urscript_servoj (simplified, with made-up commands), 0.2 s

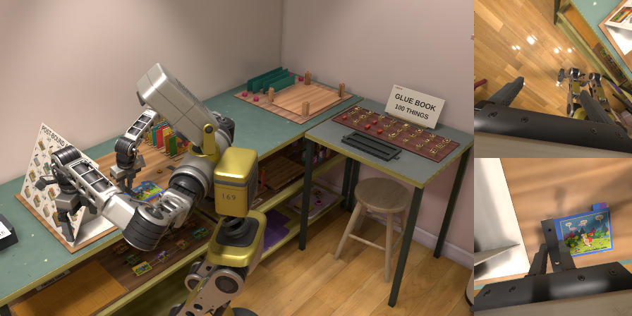R joints 96 31 -103 113 -100 84 -67, 413 -104 89, 18 -11 -98, -50 -87 0, 22. L joints 23 117 6 116 127 -104 26, 271 379 329, 0 0 -100, 0 -100 0, 110. Torso joints 370. Base. Camera -422 1243 1185, 23 -81 -54, -96 -27 -1
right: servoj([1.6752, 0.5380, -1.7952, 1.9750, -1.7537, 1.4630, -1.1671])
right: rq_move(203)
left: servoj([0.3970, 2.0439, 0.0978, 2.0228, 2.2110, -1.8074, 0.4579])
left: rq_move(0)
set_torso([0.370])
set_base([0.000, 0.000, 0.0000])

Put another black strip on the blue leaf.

right: servoj([1.6728, 0.5362, -1.7960, 1.9751, -1.7561, 1.4612, -1.1615])
right: rq_move(217)
set_base([0.000, 0.000, -0.0002])
